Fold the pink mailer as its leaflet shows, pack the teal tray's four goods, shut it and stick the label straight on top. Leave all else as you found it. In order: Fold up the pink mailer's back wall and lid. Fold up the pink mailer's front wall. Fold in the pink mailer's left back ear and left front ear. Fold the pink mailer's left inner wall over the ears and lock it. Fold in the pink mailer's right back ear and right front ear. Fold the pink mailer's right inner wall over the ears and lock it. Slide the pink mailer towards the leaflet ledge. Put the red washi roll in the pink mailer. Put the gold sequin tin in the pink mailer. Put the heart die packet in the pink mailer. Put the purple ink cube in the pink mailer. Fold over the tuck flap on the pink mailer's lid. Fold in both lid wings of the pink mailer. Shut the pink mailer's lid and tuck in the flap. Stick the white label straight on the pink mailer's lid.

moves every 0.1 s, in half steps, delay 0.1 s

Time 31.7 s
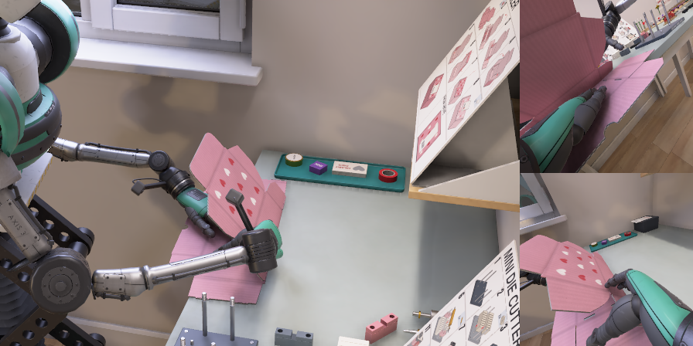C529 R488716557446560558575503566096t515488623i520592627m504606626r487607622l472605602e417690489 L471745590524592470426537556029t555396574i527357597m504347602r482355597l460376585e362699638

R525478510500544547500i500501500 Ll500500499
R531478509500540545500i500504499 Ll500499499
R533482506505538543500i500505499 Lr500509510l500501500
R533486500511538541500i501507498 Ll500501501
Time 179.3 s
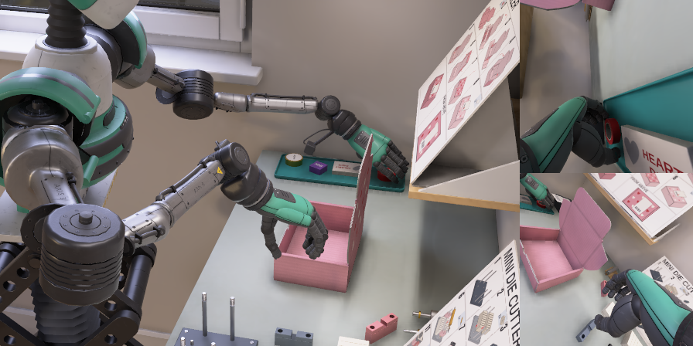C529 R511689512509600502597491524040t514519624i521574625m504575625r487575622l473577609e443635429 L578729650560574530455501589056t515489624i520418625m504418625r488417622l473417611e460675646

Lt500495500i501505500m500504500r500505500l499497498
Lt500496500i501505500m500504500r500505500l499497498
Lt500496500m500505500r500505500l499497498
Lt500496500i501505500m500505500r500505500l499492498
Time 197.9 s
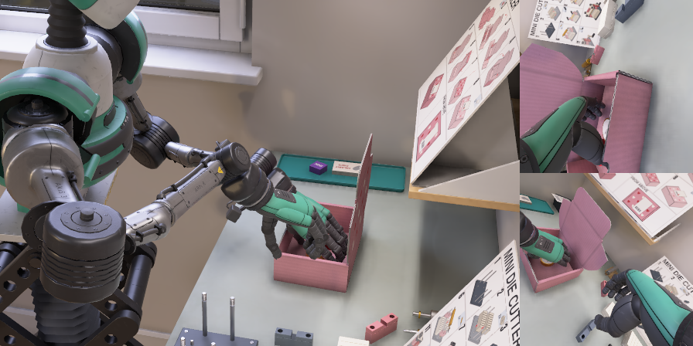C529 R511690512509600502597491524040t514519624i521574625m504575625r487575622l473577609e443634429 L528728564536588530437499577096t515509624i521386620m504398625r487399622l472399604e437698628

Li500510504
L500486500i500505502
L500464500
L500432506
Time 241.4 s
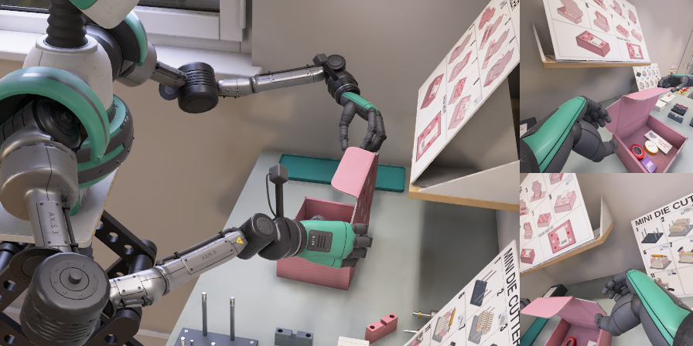C529 R533685521530544585594499467036t515521624i521572625m504573625r487573622l472575609e435654430 L551690610474565428416522550032t515477624i521430626m504430625r488429621l473427610e461672648

L554484484475474548500
L557490468484482532500
L540494471491490516500
hold
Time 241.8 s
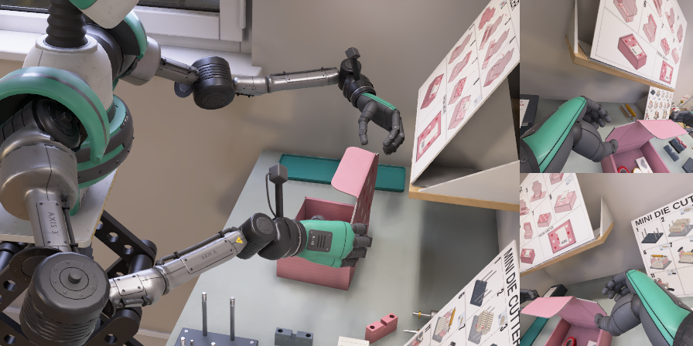C529 R533685521530544585594499467036t515521624i521572625m504573625r487573622l472575609e435654430 L563686605470544415406500533032t515477624i521430626m504430625r488429621l473427610e472665640

hold
hold
hold
hold
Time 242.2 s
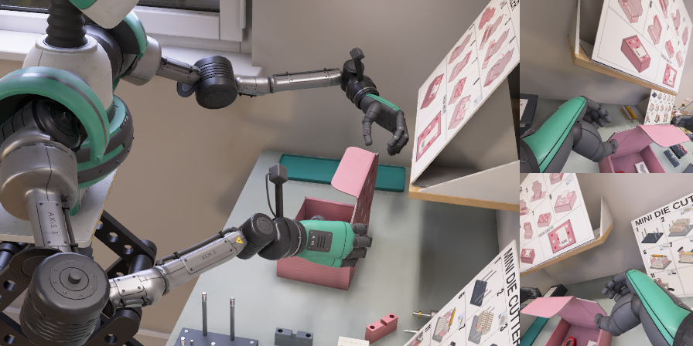C529 R533685521530544585594499467036t515521624i521572625m504573625r487573622l472575609e435654430 L563686605471543415405500533032t515477624i521430626m504430625r488429621l473427610e472665640

hold
R497498497 L502502501
hold
hold
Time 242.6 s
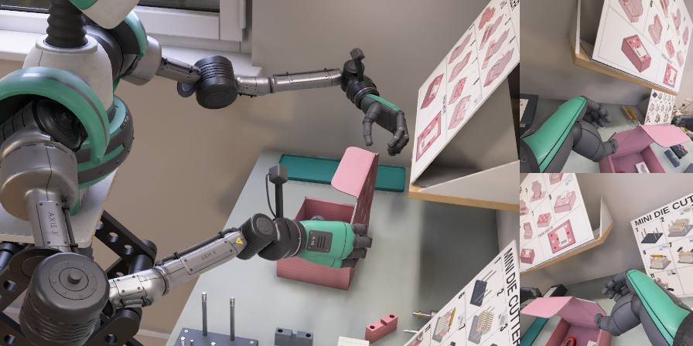C529 R533685521530544585594499467036t515521624i521572625m504573625r487573622l472575609e435654430 L563686605471543415405500533032t515477624i521430626m504430625r488429621l473427610e472665640

hold
R511510520500498500500t500503500i500498500m500498500r500497500l500497500 L494510484500498500500t500496500i500503500m500503500r499502500l500502500
R522520540500496500500t500505500i500496500m500496500r500494500l500495500 L485520468t500494500i500506500m500505500r499504500l500504500
R524524551t500505500i500496500m500496500l500495500e541536530 L481526457500498500500m500505500r500504500
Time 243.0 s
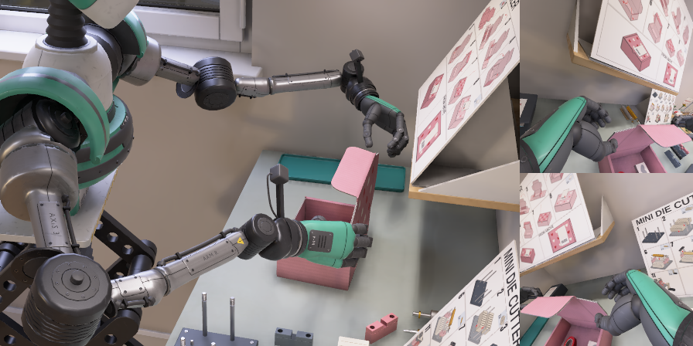C529 R534686523529544585595499468034t515523624i521571625m504571625r487571622l472573609e436655430 L562687603471544415405500532028t516475624i521432626m504432625r487430621l473428610e472666639

R519522547t500504500i500496500m500496500r500494500l500495500e536532528 L484522456t499495500i500506500m500505500r500505500l500505500
R512518538t500504500i500496500m500496500r500494500l500495500 L488518462t499496500i500506500m500505500r500504500l500505500e481522503
R506514526t500504500i500496500m500496500r500494500l500495500 L492512473t500496500i500506500m500505500r500504500l500505500
R504504512t500504500i500496500m500496500r500494500l500495500 L495504487t500495500i500506500m500506500r500505500l500506500
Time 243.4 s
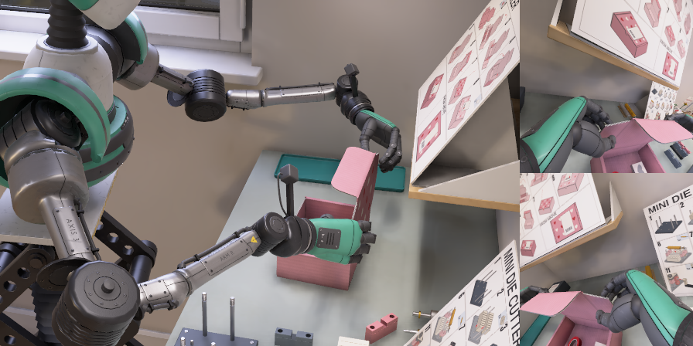C529 R538691532528544585595499469021t515529624i521565625m504565625r487562622l472566609e444662437 L559692595472544414405501531013t515468624i521440626m504439626r487436621l473435610e466673640

R500502504t500504500i500496500m500496500r500494500l500495500 Lt500495500i500506500m500506500l500506500
Rt500504500i500496500m500496500r500494500l500495500 Lt500495500i500506500m500506500r500505500l500506500
Rt499504500i500496500m500495500r500494500l500495500 Lt500495500i499506500m500506500r500505500l500506500
Rt499504500i500496500m500495500r500494500l500495500 Lt500495500r500505500l500506500
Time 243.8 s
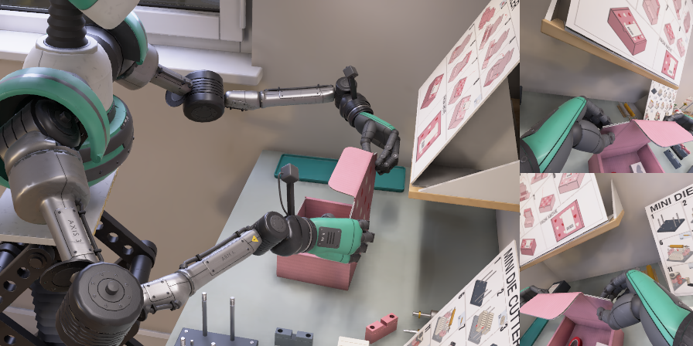C529 R538691533528544585595499469011t515534624i521560625m504560625r487555622l472559609e444663437 L559692594472543414405500531001t515463625i521447626m504446626r487443621l472443610e466674640

Rt500505500i500495500m500495500r500498499l500495500 Lt500496499i500504499m500502499r500507500l500507500
Rt500505500i500495500m500495500l500495500 Lt501488495i500507497m501503497r500509500l500506499
R498500499500502500500t500500499i500495500m500495500 L499500502502498501500t502481492i499510496m501505497
R492500503500512500500t500499500i500495500m500495500 L495500502502488501500t502479491i499511495r501503499
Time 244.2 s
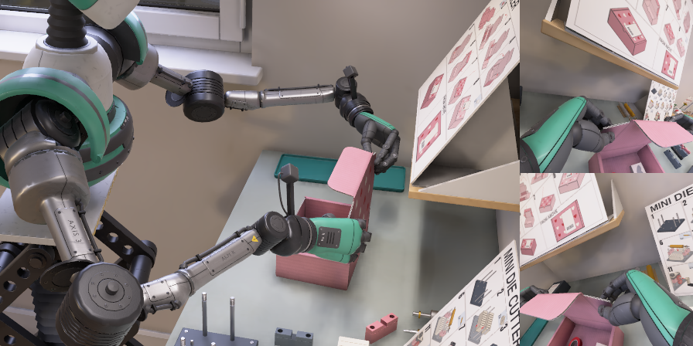C529 R538691533528544585595499469002t515538625i521555625m504554625r487554622l472554609e444663437 L559692594472544414405501531000t515462625i522449626m504448625r487449623l472450609e466674640

R486502507500522500500t500506498i500498499m500500499l500498500 L486500503500476500500m500505498r501505498
R480500511500532500500t501514496i499496497m500499498r501499500 L477502503500466500500
R479500515500540500500t502521492i499493496m500497497r501498499 L472502504500460500500r501505498
R479500519500546500500i499491496m501494497r501496499e500562548 L470502498499456502500m500504498r502506497
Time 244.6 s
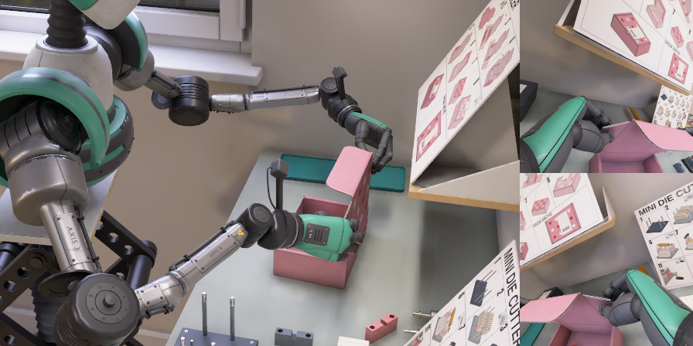C529 R536691534542544579589499454000t515540624i521553625m504554625r487554622l472552609e442668440 L557693595487545411401501514000t515461624i522449625m504448625r486449623l472451609e457679645

R480502522502548501500t503517493r501495498e509564560 L470504494499454502500
R485502526502548501500e515566573 L470504488499452502500
R487502531503548499500e519568588 L471504481497452501500
R490502535503548499500r500495498e523562601 L470504474497454501500r501505498e440528494
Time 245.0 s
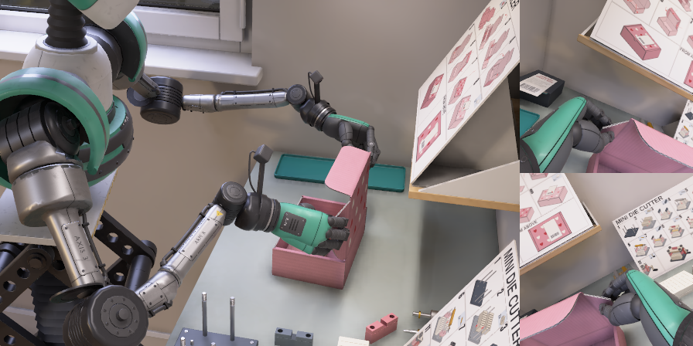C529 R533691536565544562569499428000t515541623i521553625m505554625r488554622l472551609e442680450 L553693595517545412402501482000t516461624i523448626m504448625r488449622l472451609e441683653

R493502538502548501500e526554609 L472504469497456501500i497513495r500503498e443558450
R499502539500548500500e530542615 L477504467497454501500
R503502538500546500500e527532616 L482504466497454501500
R507504535500536500500t501516494i499490496m500496498r500500501e515526604 L486504466499462502500r501500500
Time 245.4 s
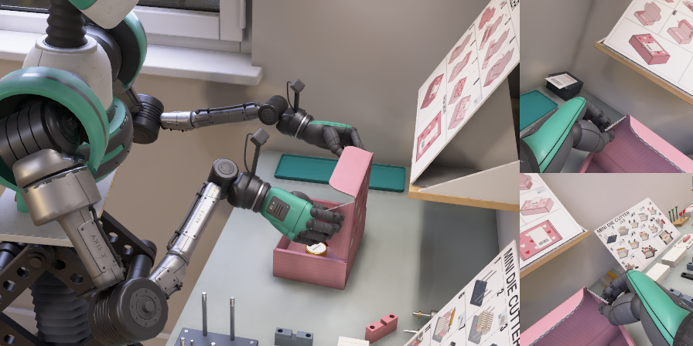C529 R532691541582543536541499409000t516541623i521555625m505554624r488550620l472551609e447691469 L549692591544544422413501451000t516460624i521445627m504448625r487452621l472451609e429692646

R508504534502526501500e502522588 L490504468499472502500
R503506529500512500500e496514557 L490508472497486501500
R499508528501502498500t499515494m500492497r500498499 L489510476496498498500
R494512524499496497500t500516493i500486495m500493498 L484514480496504498500
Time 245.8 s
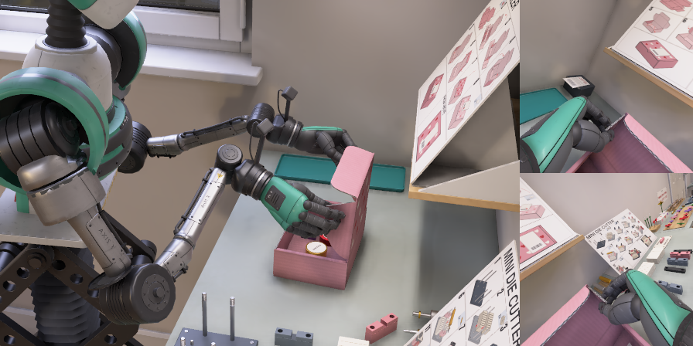C529 R532691544588542520523499403001t517542623i520559626m504558625r488551621l472551609e448695487 L547692589559543431424502436000t517459623i520442627m503445626r488450621l472451609e422701628

R493514521499494497500 L484516482496506498500
R497514518
R503510514
hold
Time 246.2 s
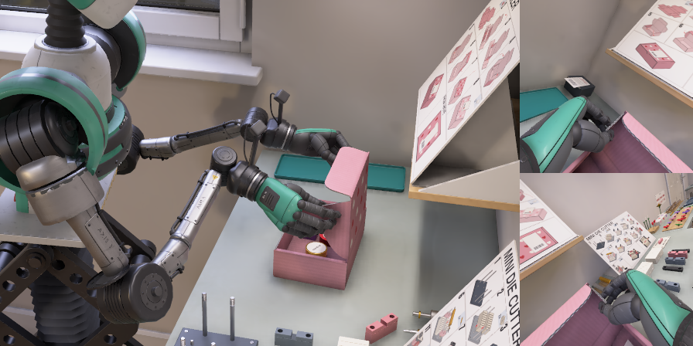C529 R530692545589541520523497403002t517543623i521561626m504559627r487550621l472551609e447696487 L545692589560541431424503436001t517458623i520440628m503443627r488450622l472451609e419701627

hold
R502504510503502503500 L498508484500496506500
R496502509504512506500 L492504488499486508500
R489506511503514503500 L485508489498482506500e479512452
R481512514501512498500e486510533 L477512493498486499500e468506473
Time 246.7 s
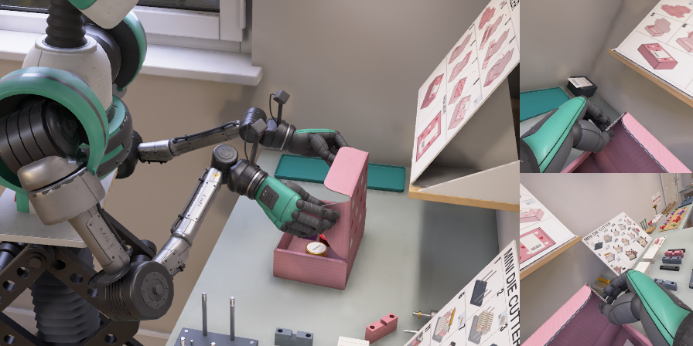C529 R530692545590542515518498402001t517543623i521560626m504558626r487551621l472551609e447696490 L544692589563542435427502431001t516458623i521441628m503444627r488450622l472451609e418703623

R476518516498506495500e472514525 L474520495498494495500e462498502
R473522517499500493500e470514514 L472524499496500494500e460496512
R474526515499496493500e473510502 L472528499496502494500e459492520
R474530515498496490500e469512502 L472532499496504494500
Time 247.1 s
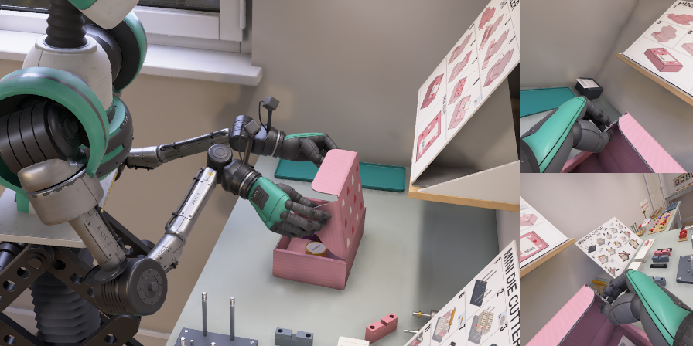C529 R525694546592538509511497401000t517543623i522559626m504557626r487551621l472551609e443698495 L540694590569538439433504426000t516458623i521442628m503445626r488449622l472451609e411703620

R477532514497494492500e462514503 L474534500497506492500
R478536512497492492500t501516493e465514496 L476538501497508492500
R480536511497490492500 L480538500497510492500t503483493r500503498
R484536508497488492500 L485538500496512494500
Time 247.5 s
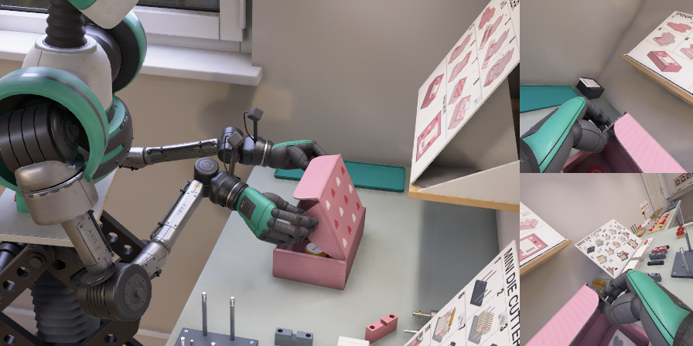C529 R520698548594532509512494401000t517543623i522559626m504557626r487551621l472551609e436701495 L535699592571532437432508427000t516458623i521442628m503445627r488449622l472451609e402701622

R487534505496484494500 L489538500498514495500
R490532504495484496500 L491536501500516496500
R496522505496488498500 Lr500501500
L500514496
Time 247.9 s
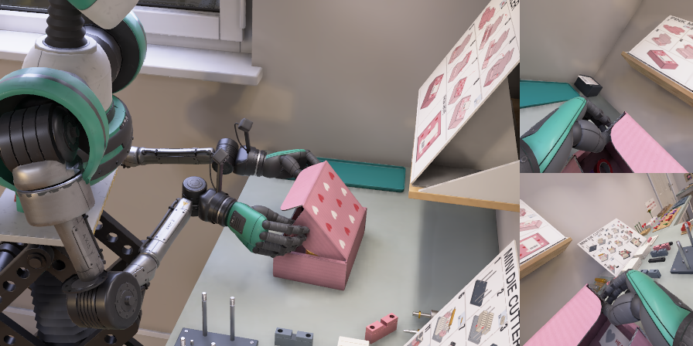C529 R516704548595527515518490402001t517543623i522559626m504557626r487550621l472551609e433702490 L532704593568527432428511432001t517459623i521442628m503444627r488451620l472451609e399699627

L500508494499504502500
hold
L503508493
Rt502517493i499486496
